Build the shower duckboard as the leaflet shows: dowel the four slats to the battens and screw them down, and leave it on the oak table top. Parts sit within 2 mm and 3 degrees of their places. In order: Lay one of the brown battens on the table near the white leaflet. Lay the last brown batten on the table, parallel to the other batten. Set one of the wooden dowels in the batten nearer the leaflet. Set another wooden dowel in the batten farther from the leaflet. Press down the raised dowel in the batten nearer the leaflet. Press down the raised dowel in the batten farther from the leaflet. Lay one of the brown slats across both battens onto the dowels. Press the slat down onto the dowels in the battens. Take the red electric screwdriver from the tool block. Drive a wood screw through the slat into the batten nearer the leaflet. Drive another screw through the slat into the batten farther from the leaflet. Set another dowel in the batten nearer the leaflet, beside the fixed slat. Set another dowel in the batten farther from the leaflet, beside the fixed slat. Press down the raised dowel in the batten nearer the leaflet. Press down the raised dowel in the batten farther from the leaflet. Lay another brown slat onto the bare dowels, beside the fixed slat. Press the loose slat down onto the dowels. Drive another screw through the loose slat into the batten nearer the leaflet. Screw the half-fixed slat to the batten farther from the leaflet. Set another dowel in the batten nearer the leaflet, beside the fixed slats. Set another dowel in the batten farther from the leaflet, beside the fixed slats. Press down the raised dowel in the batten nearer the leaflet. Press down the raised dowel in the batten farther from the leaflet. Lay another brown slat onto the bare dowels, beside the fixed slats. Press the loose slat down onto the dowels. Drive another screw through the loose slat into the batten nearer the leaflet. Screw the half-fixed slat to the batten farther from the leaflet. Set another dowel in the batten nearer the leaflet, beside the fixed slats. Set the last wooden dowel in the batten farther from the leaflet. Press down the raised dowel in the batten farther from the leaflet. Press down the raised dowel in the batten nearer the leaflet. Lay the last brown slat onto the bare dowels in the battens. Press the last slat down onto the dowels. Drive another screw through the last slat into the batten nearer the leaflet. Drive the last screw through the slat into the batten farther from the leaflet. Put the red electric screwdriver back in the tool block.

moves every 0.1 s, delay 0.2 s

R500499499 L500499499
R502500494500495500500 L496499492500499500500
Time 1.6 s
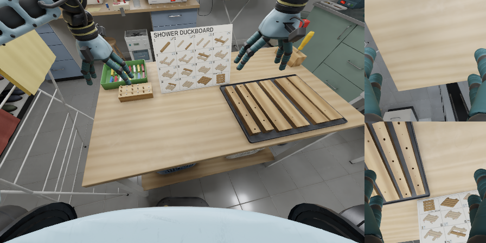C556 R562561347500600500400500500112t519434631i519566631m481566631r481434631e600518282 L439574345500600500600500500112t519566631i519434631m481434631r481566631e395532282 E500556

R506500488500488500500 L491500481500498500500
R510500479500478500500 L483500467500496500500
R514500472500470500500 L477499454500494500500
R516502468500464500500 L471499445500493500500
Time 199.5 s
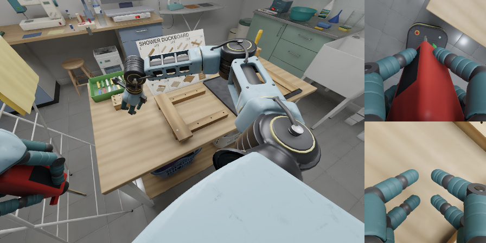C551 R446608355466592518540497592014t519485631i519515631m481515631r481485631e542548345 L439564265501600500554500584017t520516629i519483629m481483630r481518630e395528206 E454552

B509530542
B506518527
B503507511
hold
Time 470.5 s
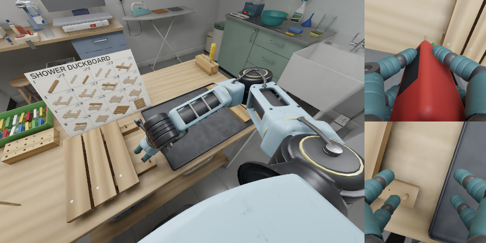C551 R472616311468591526563500578073t519454631i519544631m481543632r481456632e555563333 L389573261500600500573500569015t522515628i519484630m481485629r481518631e382546190 E468552

R503500502 Li497543469m497543463r497454467
Li497543469m497543463r497454467
Li497543469m497543463r497454467
Li497543469m497543463r497454467
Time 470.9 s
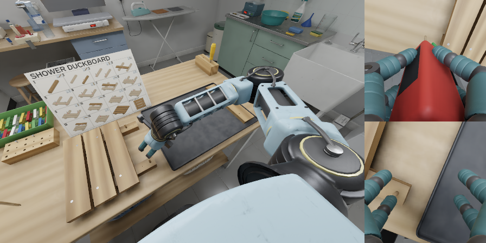C551 R474616314468592523558500581078t519453631i519546631m481546632r481453631e561561333 L389573260500600500573500569015t522515628i519484630m481485629r481518631e382546190 E468552

R501503499 Li497543469m497543463r497454467
R501509500500501500500 Li497543469m497543463r497454467
R501513500 Li497543469m497543463r497454467
R501513500 Li497543469m497543463r497454467
R501512500500500500500 Li497543469m497543463r497454467
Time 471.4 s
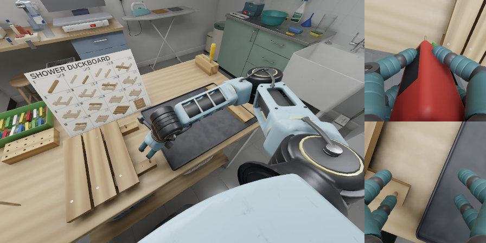C551 R473619314468592523559500581078t519453631i519546631m481546632r481453631e561563333 L389573260500600500573500569015t522515628i519484630m481485629r481518631e382546190 E468552

R501513500 Li497543469m497543463r497454467
R501515500 Li497543469m497543463r497454467
R500517500r500499501 Li497543469m497543463r497454467
R500518501 Li497543469m497543463r497454467
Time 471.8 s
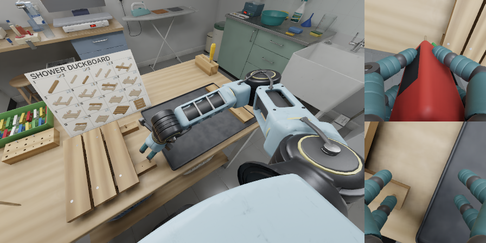C551 R473622314468592522559501581078t519453631i519546631m481546632r481454630e561564333 L388573261500600500573500569015t522515628i519484630m481485629r481518631e382546190 E468552

R500519501 Li497543469m497543463r497454467
R500519501r500498502 Li497543469m497543463r497454467
Li497543469m497543463r497454467
Rr500498503 Li497543469m497543463r497454467
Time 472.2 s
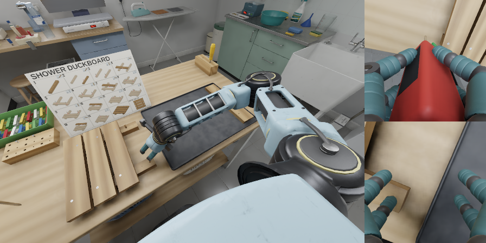C551 R472624315466592520558504581078t519453631i519546631m481546632r481454629e561565333 L388573261500600500573500569015t522515628i519484630m481485629r481518631e381546190 E468552

Li497543469m497543463r497454467
Rr500497504 Li497543469m497543463r497454467
Li497543469m497543463r497454467
R500510500 Lt497470482i497543469m497543463r497454467
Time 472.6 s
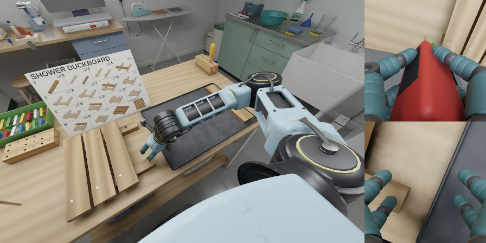C551 R472625315466592518558506581078t519453631i519546631m481546632r481453630e562565333 L388573261500600500573500569015t522515628i519484630m481485629r481518631e381546190 E468552

R500503500 Li497543469m497543463r497454467
R500495500r500498503 Li497543469m497543463r497454467
R500488499 Li497543469m497543463r497454467
R500484499 Li497543469m497543463r497454467
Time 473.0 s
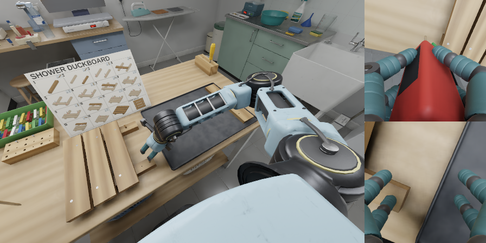C551 R473624315467592519558504581078t519453631i519546631m481546632r481452632e562565332 L388573261500600500573500569015t522515628i519484630m481485629r481518631e381546190 E468552

R502482498r500501499 Li497543469m497543463r497454467
R503487498r500502498 Li497543469m497543463r497454467
R502493499 Li497543469m497543463r497454467
Li497543469m497543463r497454467
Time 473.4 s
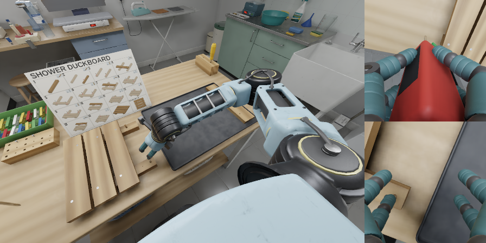C551 R473619314468592523559500581078t519453631i519546631m481546632r481452633e561563333 L389573260500600500573500569015t522515628i519484630m481485629r481518631e382546190 E468552

Rr500500499 Li497543469m497543463r497454467
Li497543469m497543463r497454467
Li497543469m497543463r497454467
R497499505 Li497543469m497543463r497454467
